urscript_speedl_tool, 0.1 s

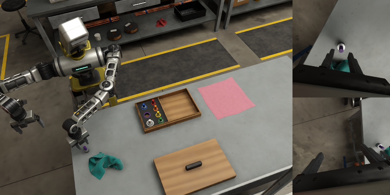R -710 1026 639, 0 100 0, 95 0 30, 110. L -453 1156 596, 1 100 0, 76 -1 64, 41. Base. Camera 1238, -6 78 62, 100 8 0

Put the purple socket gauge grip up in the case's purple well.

speedl(in_tool([0.000, 0.000, 0.000, 0.00, 0.00, 0.00]), a=5) # right
rq_move(0) # right
speedl(in_tool([0.000, 0.000, 0.000, 0.00, 0.00, 0.00]), a=5) # left
rq_move(161) # left
set_base([0.000, 0.000, 0.00])
